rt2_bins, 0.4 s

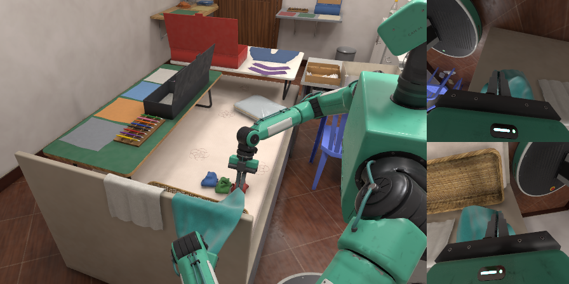R 463 -175 305, 0 41 -91, -100 2 0, 4. L 473 197 303, 0 -41 -91, 100 -1 1, 4. Base. Camera 254 704 1150, 28 -77 -57, -94 -34 0

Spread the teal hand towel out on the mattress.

0 142 123 178 90 129 129 245 139 132 181 167 128 129 245 128 128 128
